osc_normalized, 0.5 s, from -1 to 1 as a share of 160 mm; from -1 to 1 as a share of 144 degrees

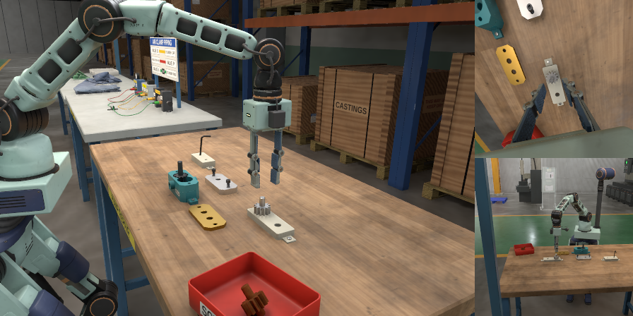R 612 -215 111, -1 -1 -100, 96 27 -1, 42. Base. Camera 373 -1008 431, 20 93 -31, 98 -21 0

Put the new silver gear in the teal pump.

[-0.030, 0.007, -0.197, 0.003, 0.002, 0.000, 0.58, 0.000, 0.000, 0.000]
